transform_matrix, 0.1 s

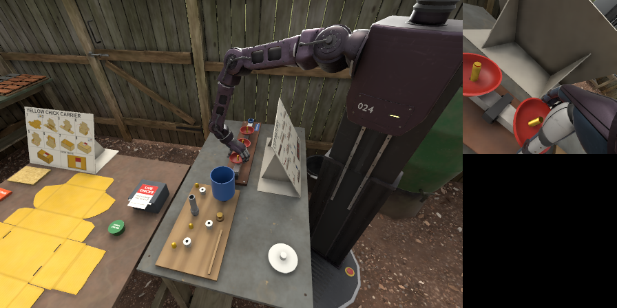R 134 -449 98, 2 -4 -100, -51 86 -4, 72, tips 13 -8 104, 17 77 105, 3 77 105, -10 74 102, -23 73 92. Base. Camera 685 55 758, -54 -54 -65, -69 72 -3
matrix: -0.862 -0.506 0.017 0.134 -0.507 0.861 -0.035 -0.449 0.003 -0.039 -0.999 0.098; gripper: 0.072; thumb: 0.013 -0.008 0.104; index: 0.017 0.077 0.105; middle: 0.003 0.077 0.105; ring: -0.010 0.074 0.102; little: -0.023 0.073 0.092
base: 0.000 0.000 0.000

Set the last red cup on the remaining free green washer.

matrix: -0.862 -0.507 0.017 0.134 -0.507 0.861 -0.036 -0.449 0.004 -0.040 -0.999 0.094; gripper: 0.057; thumb: 0.014 0.006 0.107; index: 0.017 0.067 0.106; middle: 0.003 0.073 0.105; ring: -0.011 0.073 0.102
